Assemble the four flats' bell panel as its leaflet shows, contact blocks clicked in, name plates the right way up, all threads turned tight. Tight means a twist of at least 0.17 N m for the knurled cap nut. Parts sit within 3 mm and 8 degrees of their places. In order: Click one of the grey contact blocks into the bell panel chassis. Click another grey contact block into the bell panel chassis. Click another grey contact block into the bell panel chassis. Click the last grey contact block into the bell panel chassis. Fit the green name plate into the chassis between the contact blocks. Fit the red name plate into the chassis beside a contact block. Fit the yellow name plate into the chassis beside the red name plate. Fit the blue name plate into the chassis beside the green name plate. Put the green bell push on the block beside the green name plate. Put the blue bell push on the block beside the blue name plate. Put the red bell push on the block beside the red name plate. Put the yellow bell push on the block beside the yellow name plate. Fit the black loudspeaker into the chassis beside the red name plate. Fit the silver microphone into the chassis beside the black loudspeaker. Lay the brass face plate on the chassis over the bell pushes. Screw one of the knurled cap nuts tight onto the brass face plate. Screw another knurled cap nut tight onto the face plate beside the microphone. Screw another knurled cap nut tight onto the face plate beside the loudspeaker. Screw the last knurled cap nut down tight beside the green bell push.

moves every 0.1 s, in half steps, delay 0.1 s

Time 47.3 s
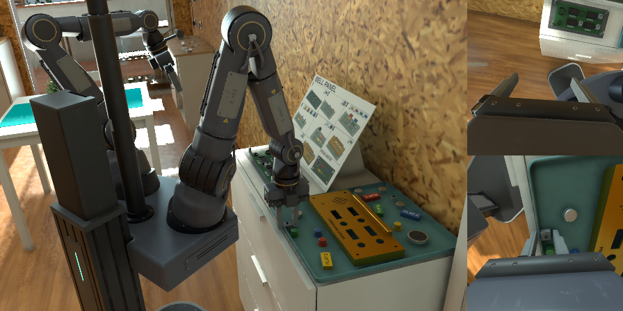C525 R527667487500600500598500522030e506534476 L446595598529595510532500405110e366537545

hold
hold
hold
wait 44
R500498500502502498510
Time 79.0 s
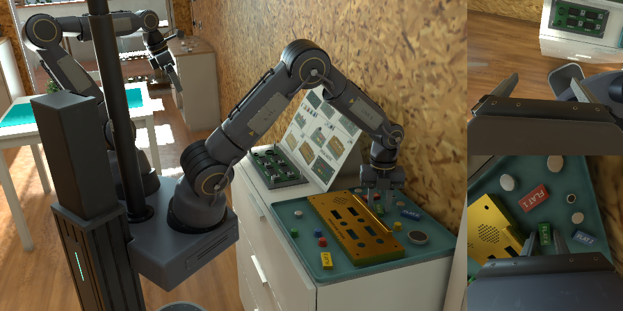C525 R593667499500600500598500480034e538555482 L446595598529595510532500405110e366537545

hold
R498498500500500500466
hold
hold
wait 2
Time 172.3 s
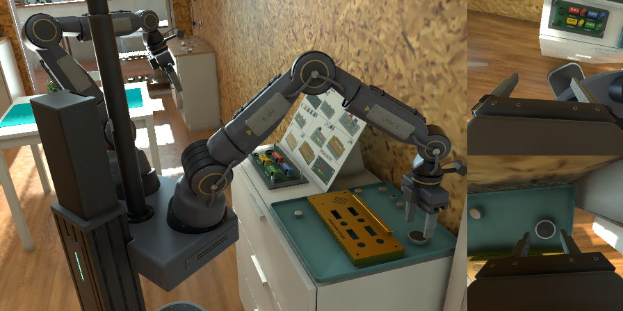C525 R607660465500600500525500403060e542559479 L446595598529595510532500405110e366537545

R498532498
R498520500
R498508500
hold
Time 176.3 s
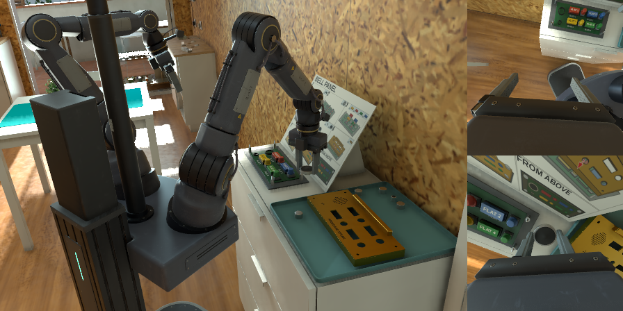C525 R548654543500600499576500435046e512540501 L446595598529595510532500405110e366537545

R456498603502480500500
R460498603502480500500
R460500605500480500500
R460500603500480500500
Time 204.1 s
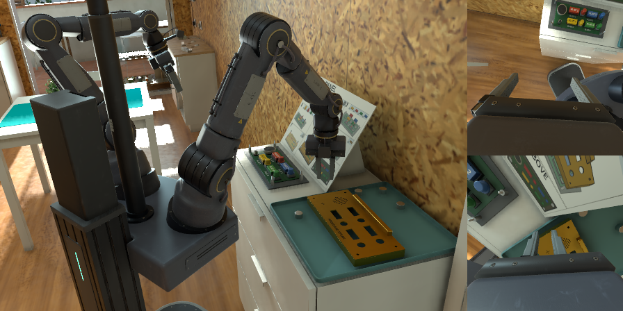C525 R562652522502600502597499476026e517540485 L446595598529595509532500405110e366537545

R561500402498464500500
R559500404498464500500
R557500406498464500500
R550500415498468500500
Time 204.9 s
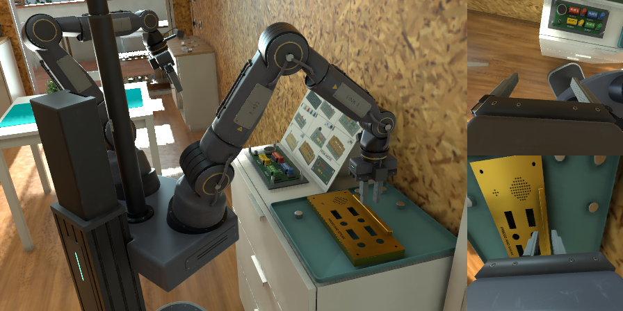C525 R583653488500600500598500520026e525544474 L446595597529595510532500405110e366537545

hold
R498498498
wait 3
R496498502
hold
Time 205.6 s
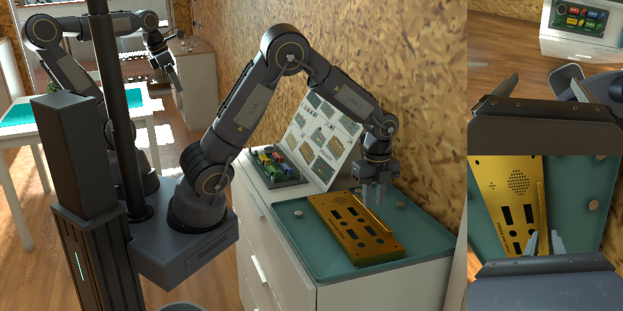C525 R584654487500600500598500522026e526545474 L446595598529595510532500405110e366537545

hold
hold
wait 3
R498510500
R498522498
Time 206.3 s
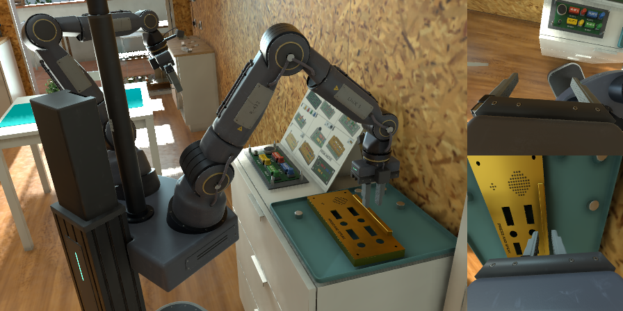C525 R584654487500600500598500522026e525545474 L446595598529595510532500405110e366537545

R498534498
R498536498
R498530500
R498520500
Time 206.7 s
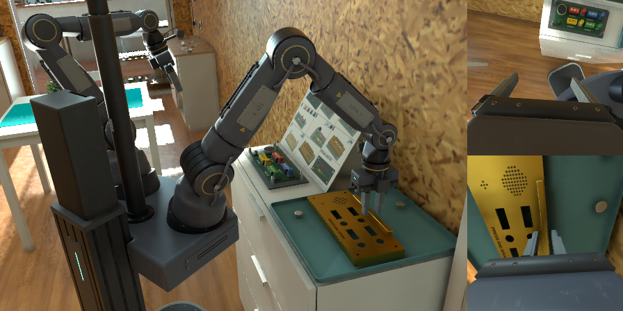C525 R584661487500600500598500522026e529547475 L446595598529595510532500405110e366537545

R498508500
hold
R498500500498500500474
hold
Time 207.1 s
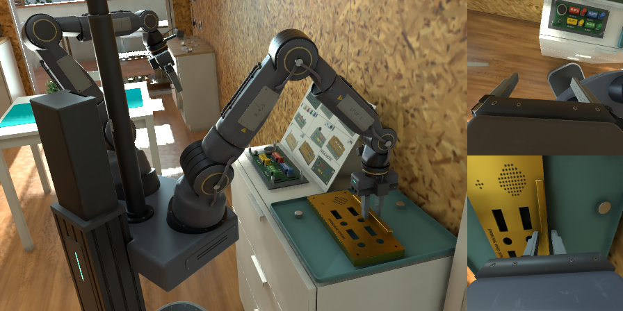C525 R584663487500600500598500522025e530548476 L446595598529595510532500405110e366537545

hold
hold
hold
hold
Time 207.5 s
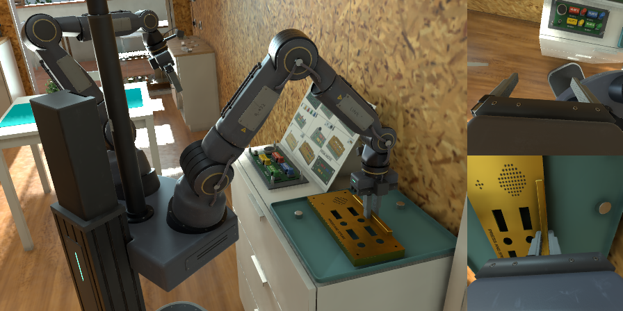C525 R584663487500600500598500522013e530548476 L446595598529595510532500405110e366537545

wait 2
R498492498
R494482496
R481466491500494500500
R463450489500490500500
R443440506500486502500
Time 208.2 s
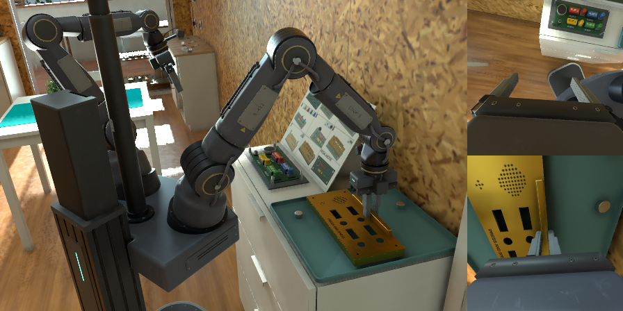C525 R583661486501600500597499523013e528546475 L447595598529595510532500405110e366537545

R432446531500486504500
R433460561500490504500
R444472582
R453476595
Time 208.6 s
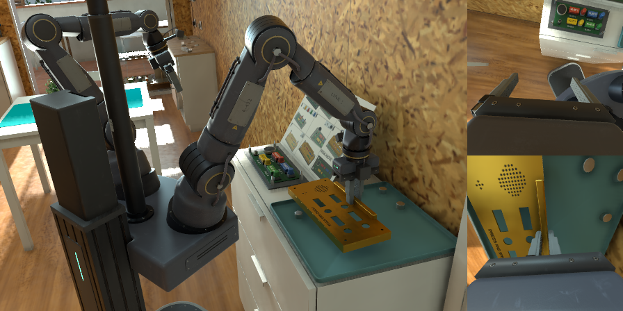C525 R571652491501600500595499532013e517539471 L446595597529595510532500405110e366537545

R461480599
R467484598502502502500
R469486600
R469486600500504502500
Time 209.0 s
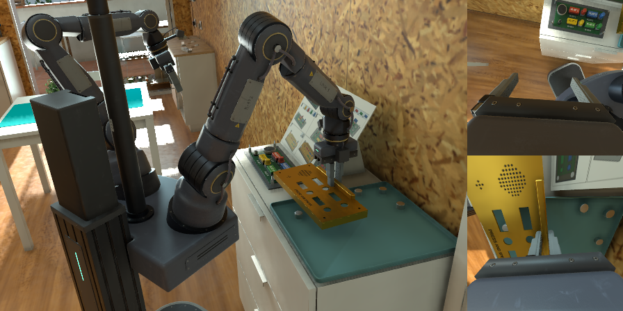C525 R563649511501600500595499531013e515538475 L446595598529595510532500405110e366537545

R471486602
R471488602500504502500
R471490598500504502500
R471490602502504502500
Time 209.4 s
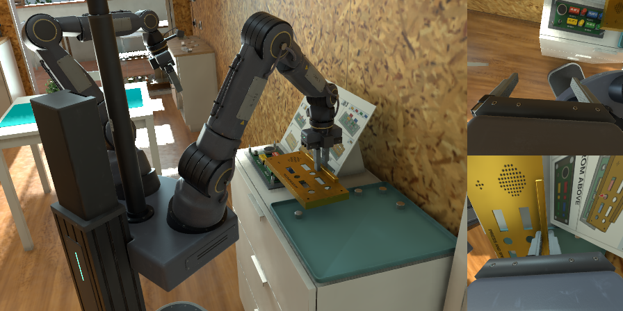C525 R556647535501600500596499528013e517540488 L446595598529595510532500405110e366537545

R471492600
R471492600500502504500
R469494598500504504500
R467496600e493524574
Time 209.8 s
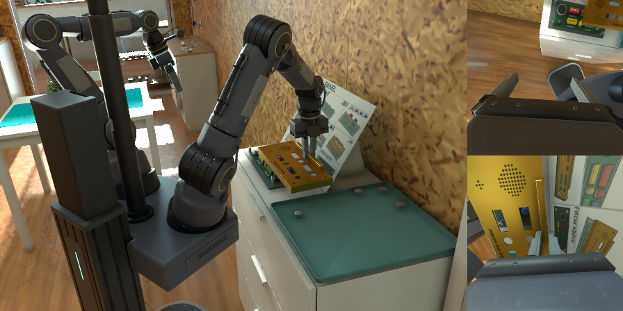C525 R552647553501600500597499526013e518543498 L446595598529595510532500405110e366537545

R465498598502502502500e489526573
R465500592e491528568
R468502580e496528560
R471504564e496526550
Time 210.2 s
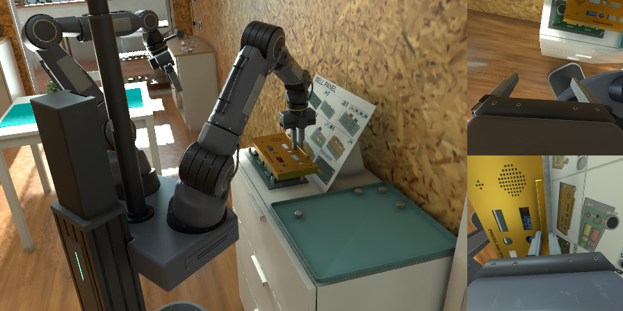C525 R545648573501600500597500523013e516548513 L446595598529595510532500405110e366537545

R477504546e497522538
R482504529e498516526
R491504513e503512516
R496500504e504506506
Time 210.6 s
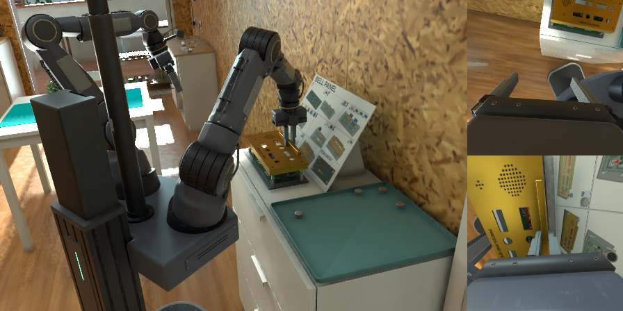C525 R540650584501600500597499524013e514552521 L446595598529595510532500405110e366537545

Re504504502
hold
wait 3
R498492496
hold
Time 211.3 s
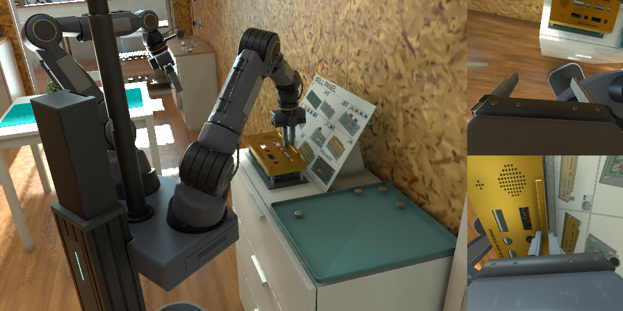C525 R540651585501600500597499524013e514553522 L446595598529595510532500405110e366537545

hold
R498494498498500504500
hold
hold
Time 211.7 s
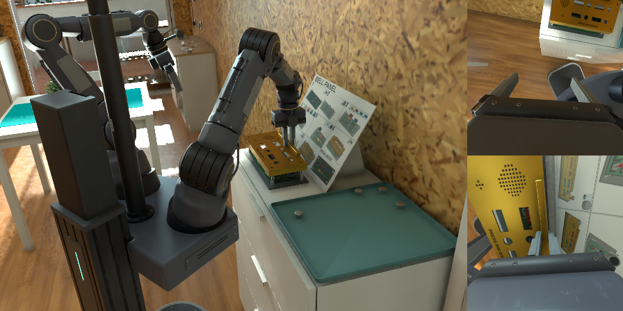C525 R540651585500600500597500524013e514553522 L446595598529595510532500405110e366537545

hold
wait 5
R498504498
R500516498
R500526496
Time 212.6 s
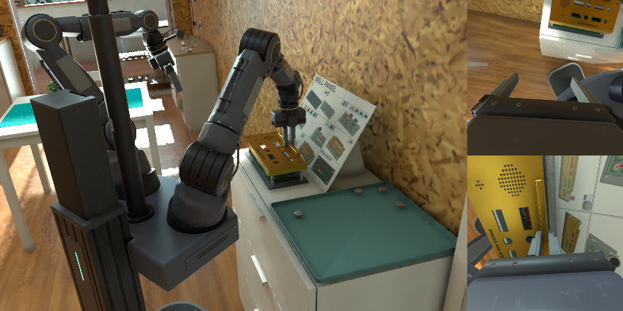C525 R540652585500600500597500524013e515553522 L446595598529595510532500405110e366537545

R500524496500502502500
R498516496
R498506498
R498502498500500504500
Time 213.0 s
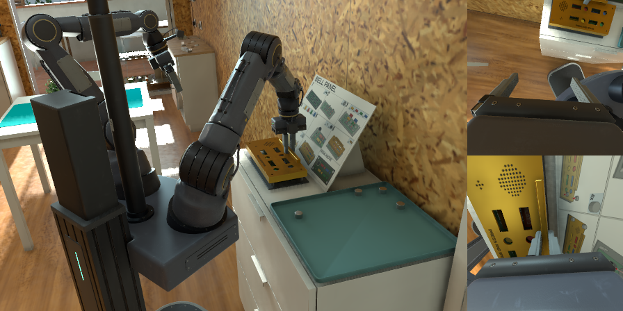C525 R540658585501600500597500523013e516555524 L446595598529595510532500405110e366537545

R498502498
R498504498
R498506498
R498506498
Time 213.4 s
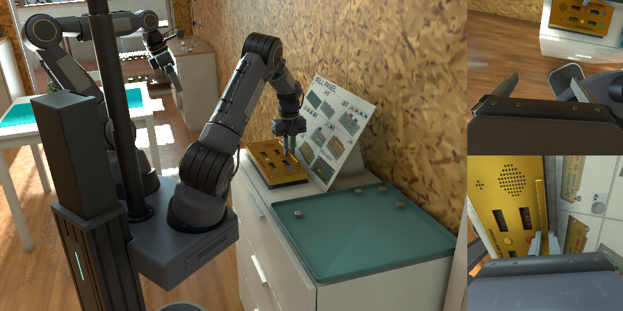C525 R540660585500600500597500523013e516556525 L446595598529595510532500405110e366537545

R498504498
R498500498
hold
hold
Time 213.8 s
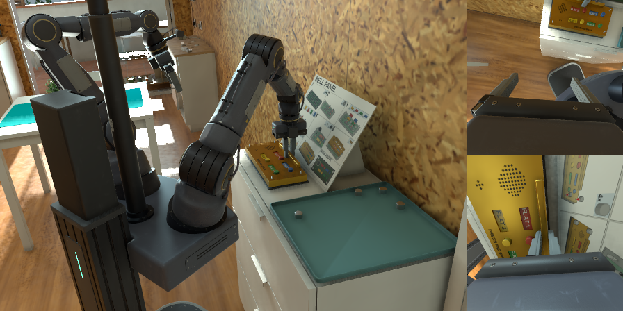C525 R540662585499600500597501523013e517557526 L446595598529595510532500405110e366537545

R498500498500500498510
R498498498500500498508
hold
hold
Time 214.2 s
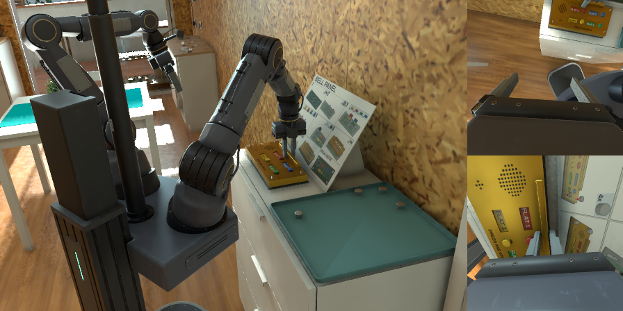C525 R540661585500600500597500523021e516557526 L446595598529595510532500405110e366537545

hold
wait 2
R500482498
R499466492500498500500
R499454464502490500500
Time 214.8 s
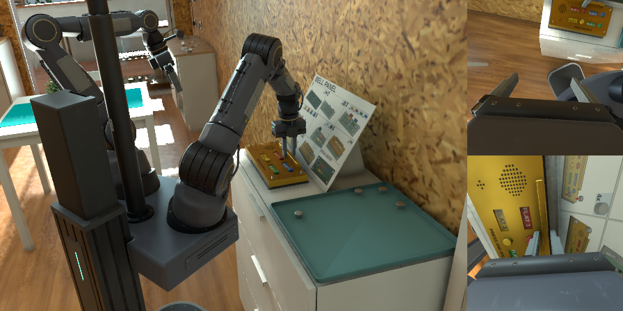C525 R540660585500600500597500523021e516557526 L446595598529595509532500405110e366537545

R497456430500482500515
R497464402500476500500
R494478391500474500500
R496490385500474500500
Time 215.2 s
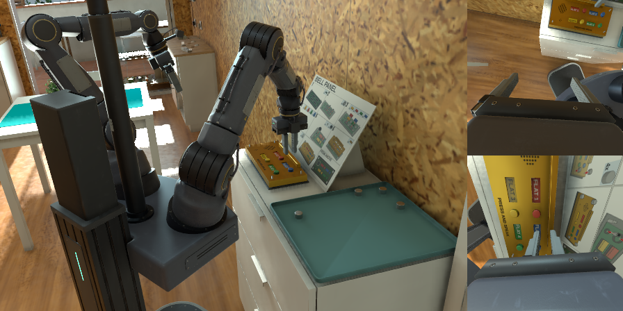C525 R540652570500600500593499536028e516548514 L446595598529595509532500405110e366537545

R496494385500476502500
R496496383498474502500
R494496385498474500500
R494498387500474500500
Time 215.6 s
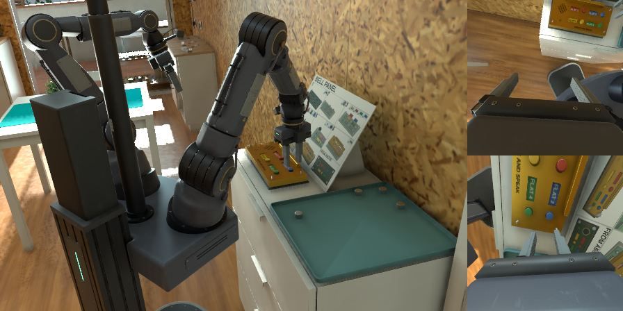C525 R539651547500600500585500552036e515541495 L446595598529595509532500405110e366537545

R494498385500474500500
R496500387498476500500
R496502389498476500500
R494506385498474500500
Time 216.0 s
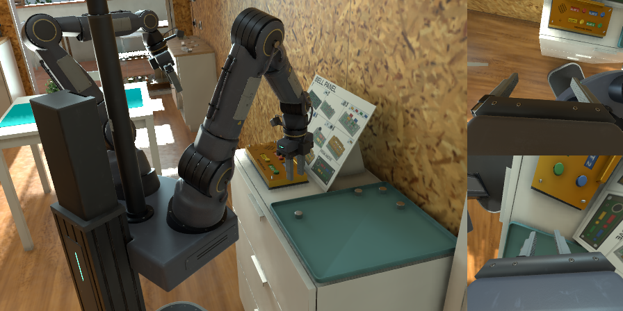C525 R538651524500600500574500567036e512537478 L446595598529595509532500405110e366537545

R494510391500474500500
R495514405500478500500
R497518428500484500500
R497520456498488500500
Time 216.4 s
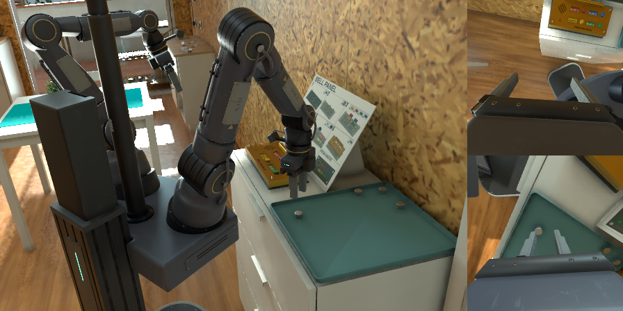C525 R537654503500600501562499578036e505535465 L446595597529595510532500405110e366537545

R498518478
R499510492
R500502498500500500500
hold
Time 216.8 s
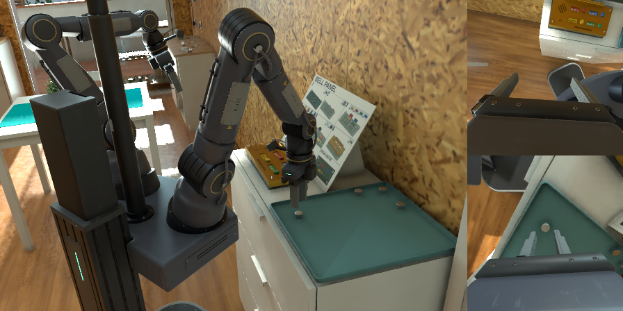C525 R537657499500600500559500581036e505535464 L446595598529595510532500405110e366537545

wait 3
R500500500
hold
R500500500
hold
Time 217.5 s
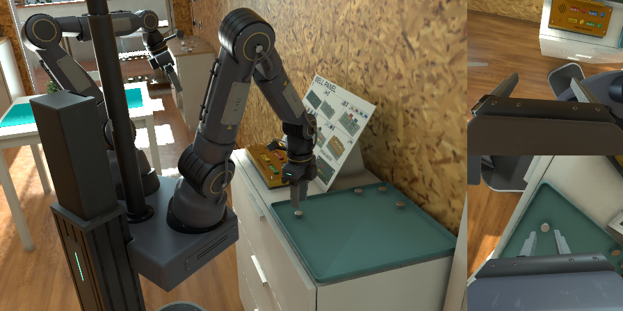C525 R537657499500600500559500581036e506535464 L446595598529595510532500405110e366537545

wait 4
R498512500
R498526500
R498540500
R500544500
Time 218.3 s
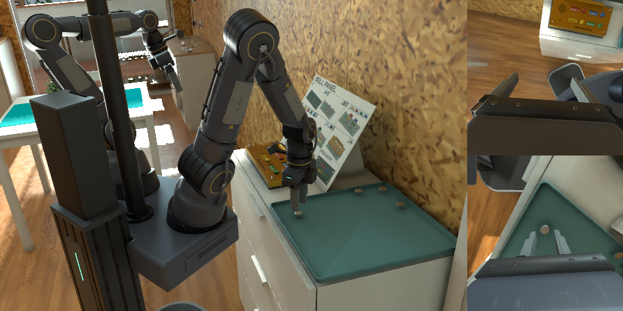C525 R537660499500600500559500581036e508536466 L446595598529595510532500405110e366537545

R498538500
R498524498
R498510498
hold
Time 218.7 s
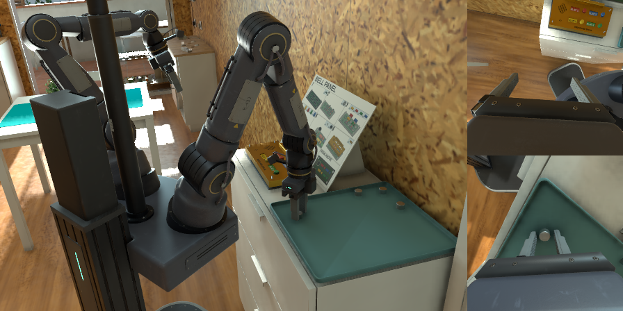C525 R537667499500600500559500581036e515538473 L446595598529595510532500405110e366537545

hold
R500500500500500500464
hold
hold
hold
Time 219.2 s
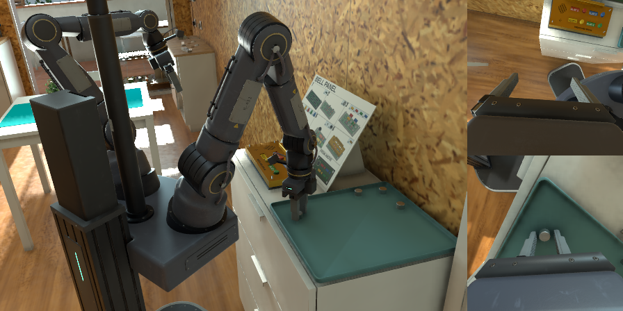C525 R537667499500600500559500581036e515538473 L446595598529595510532500405110e366537545

hold
hold
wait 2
R498484500500494500500
R500466502500484500500
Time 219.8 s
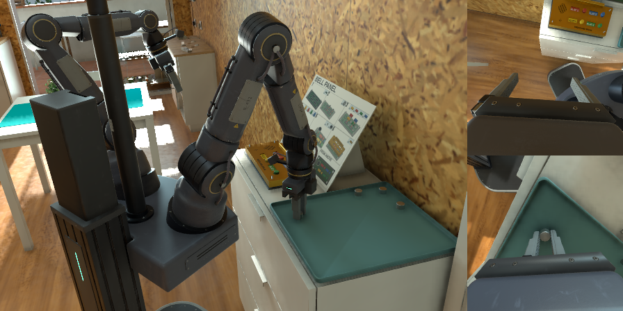C525 R537667499500600500559500581022e515538473 L446595598529595510532500405110e366537545

R501440514500462500500
R504424532500440500500
R508428557500428500500
R512446577500424500500
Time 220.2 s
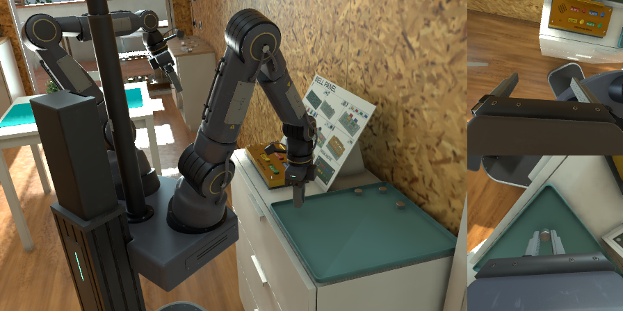C525 R538657502500600500537500593022e507536466 L446595597529595510532500405110e366537545

R515466593500422500500
R517480599500422500500
R517490599500424500500
R517496599502422500500
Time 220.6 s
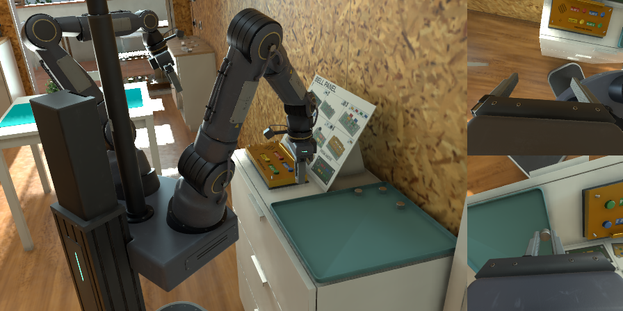C525 R541649520500600499483501599022e511537471 L446595598529595510532500405110e366537545

R517500599502422500500
R517500595502426500500
R514500585500434500500e532524558
R511502571500444500500
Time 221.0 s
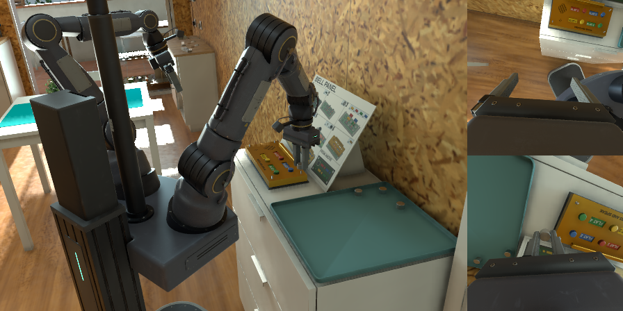C525 R544648540500600500434500575022e520541484 L446595598529595510532500405110e366537545

R507506547502464500500
R504506524502480500500
R501504510502490500500
R500500502
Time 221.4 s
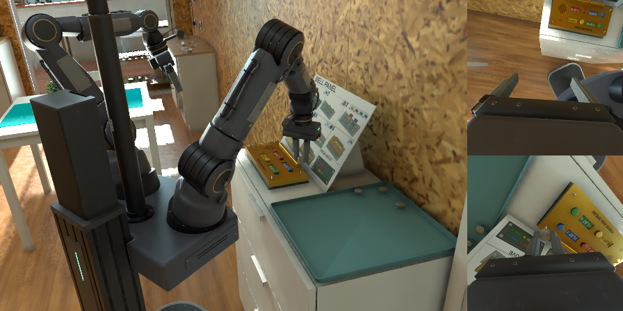C525 R546650551500600500415500553022e525545492 L446595598529595510532500405110e366537545

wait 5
R498498498
hold
hold
hold
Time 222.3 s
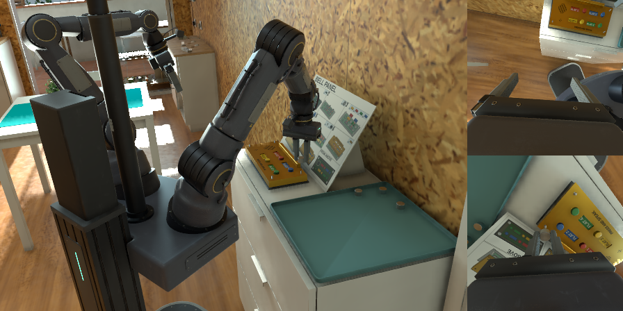C525 R546650552500600500414500552022e525545492 L446595598529595510532500405110e366537545

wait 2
R498510500
R498524500
R498534500
R500538500
R500528500500500498500
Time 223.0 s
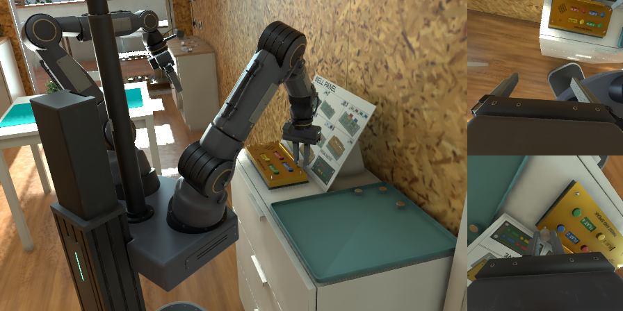C525 R546654552500600500414500552022e526547494 L446595598529595510532500405110e366537545

R500516498
R498508498
R498508500
R498508500
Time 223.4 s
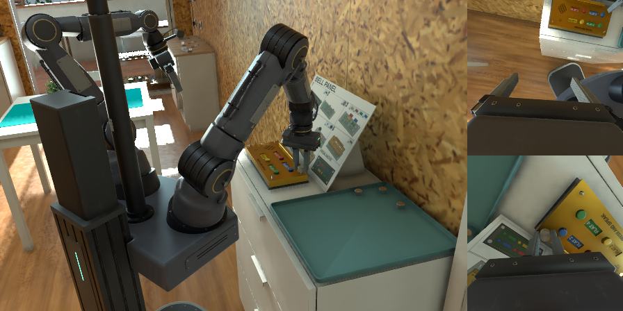C525 R546659552500600500414500552022e528549496 L446595598529595510532500405110e366537545

R498508500
R498506500
hold
hold
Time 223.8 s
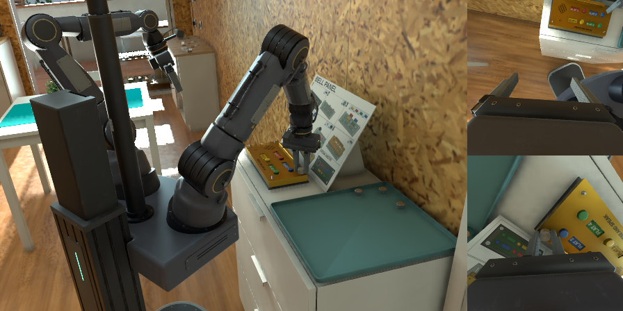C525 R546660552501600500414501552022e528549496 L446595598529595510532500405110e366537545

R498500498500550500500
R498500498500600500500
R498498498500626500500
R498498498500626500500e470488524
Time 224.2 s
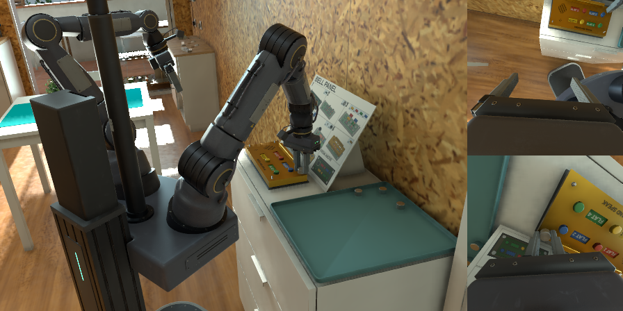C525 R546660552500600500436501577022e526548498 L446595598529595510532500405110e366537545

R498498498502626500500
R498498498500626500500
R496498498500628500500
R496498500500628500500
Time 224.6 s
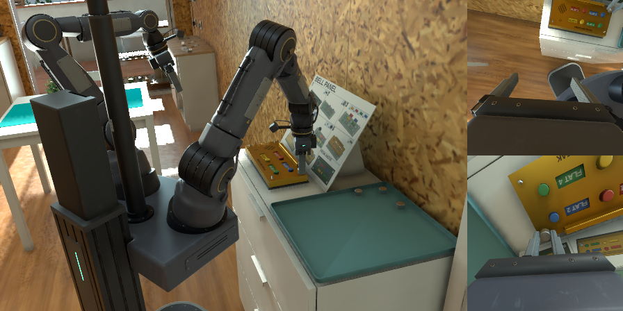C525 R547660552500600500531500595022e519546504 L446595598529595510532500405110e366537545

R496498500500624500500e466492532
R496498500500626500500
R496500500500626498500
R498500500500624498500
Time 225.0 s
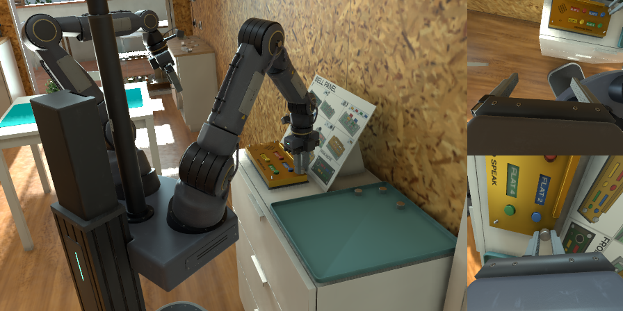C525 R546660551500600500594500535022e512544510 L446595598529595510532500405110e366537545

R498500500500624500500
R498500502502628500500e461502537
R498500502500628498500
R498500502500626498500
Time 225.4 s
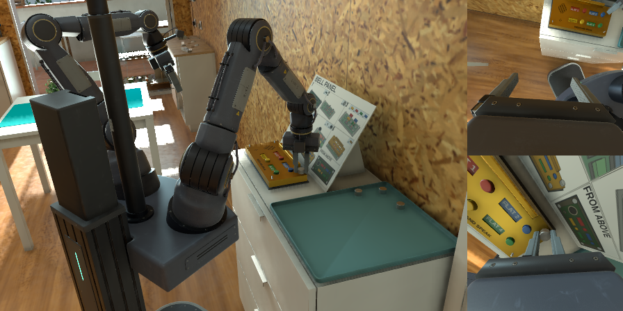C525 R546660551500600500592500460022e507544515 L446595598529595510532500405110e366537545

R498500502500626500500
R500500502502626500500
R500500500502626498500
R500500500500628498500e455520545
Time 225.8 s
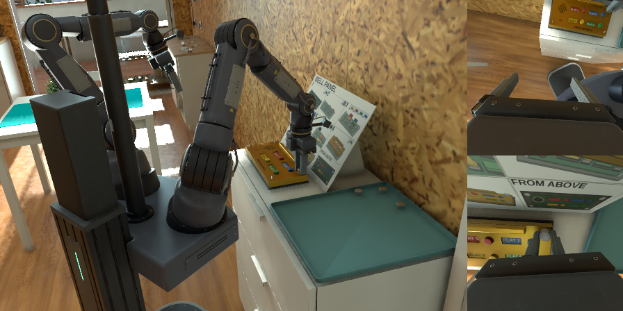C525 R546660552500600500527500404022e499546522 L446595598529595510532500405110e366537545

R500500500500628498500
R500500500500626500500
R500500500500624500500
R500500500500628498500e459532545
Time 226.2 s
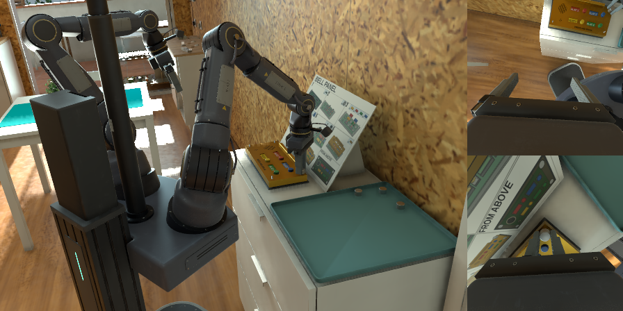C525 R546660552500600500441500419022e491550531 L446595598529595510532500405110e366537545

R500500500500626498500
R500500498500626498500
R500500498500626498500e465542540
R500500498500626498500
